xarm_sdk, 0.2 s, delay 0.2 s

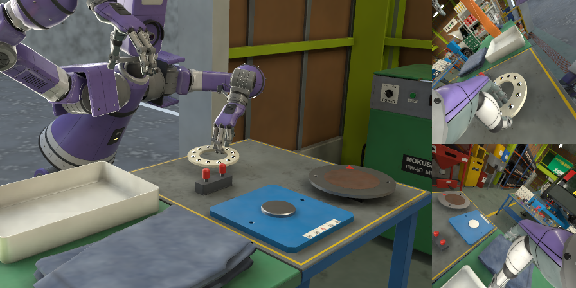R 434 -356 353, 0 0 -100, 100 0 0, 96, tips 15 -12 123, 21 106 124, 4 106 125, -13 107 122. L 420 73 53, 0 1 -100, -7 100 1, 27, tips 15 -26 124, 25 -69 125, 8 -67 126, -10 -40 59. Base. Camera 1136 -1159 505, -49 82 -30, 85 52 1
right.set_servo_cartesian([433.5, -356.3, 353.2, 180.0, -0.1, 90.0])
right.set_gripper_position(850)
right.move_thumb(14.9, -12.0, 123.1)
right.move_index(21.1, 105.6, 124.2)
right.move_middle(3.9, 106.3, 125.3)
right.move_ring(-12.5, 106.7, 121.6)
left.set_servo_cartesian([419.6, 72.7, 53.4, 179.7, 0.0, -176.2])
left.set_gripper_position(236)
left.move_thumb(15.0, -26.4, 123.9)
left.move_index(24.7, -68.9, 125.3)
left.move_middle(7.7, -67.3, 126.0)
left.move_ring(-9.9, -40.5, 58.9)
base.move(0.0, 0.0, 0.0)

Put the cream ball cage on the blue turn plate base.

right.set_servo_cartesian([433.1, -356.6, 353.5, 180.0, -0.1, 90.0])
left.set_servo_cartesian([461.5, 37.1, 106.9, 180.2, -0.3, -165.0])
left.set_gripper_position(108)
left.move_thumb(20.0, -65.5, 105.7)
left.move_index(20.9, -46.6, 118.2)
left.move_middle(4.9, -43.1, 114.7)
left.move_ring(-9.9, -42.0, 55.8)
base.move(-0.1, 0.0, 0.0)
